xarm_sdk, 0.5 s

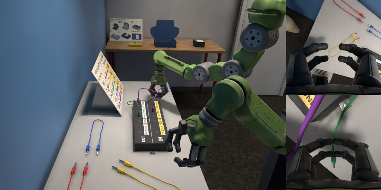R 412 -613 35, 0 0 -100, 83 -55 0, 0, tips 18 -8 131, 18 7 131, -18 8 130, -18 -9 130. L 459 166 210, 49 -5 -87, 34 -91 25, 23, tips 18 20 130, 18 -20 130, -18 -20 131, -18 20 131. Base. Camera 605 718 678, -7 -90 -43, -100 6 3
right.set_servo_cartesian([411.8, -613.4, 35.0, 179.9, 0.1, 56.5])
right.set_gripper_position(0)
right.move_thumb(18.4, -7.9, 130.9)
right.move_index(18.4, 6.7, 131.1)
right.move_middle(-18.4, 8.3, 130.1)
right.move_ring(-18.4, -8.8, 130.5)
left.set_servo_cartesian([459.0, 165.8, 210.0, 164.2, -25.3, 27.7])
left.set_gripper_position(158)
left.move_thumb(18.2, 19.7, 130.5)
left.move_index(18.4, -19.8, 130.3)
left.move_middle(-18.4, -20.2, 130.7)
left.move_ring(-18.4, 20.3, 130.7)
base.move(0.0, 0.0, 0.0)

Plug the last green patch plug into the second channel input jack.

right.set_servo_cartesian([411.8, -613.8, 44.6, 180.0, -0.1, 56.2])
right.move_thumb(18.4, -2.1, 127.1)
right.move_index(18.4, -1.7, 126.6)
right.move_middle(-18.4, 0.8, 126.6)
right.move_ring(-18.4, -1.0, 126.1)
left.set_servo_cartesian([459.1, 165.7, 210.0, 164.1, -25.2, 27.7])
left.move_index(18.4, -20.1, 130.4)
left.move_middle(-18.4, -20.4, 130.7)
left.move_ring(-18.4, 20.4, 130.8)
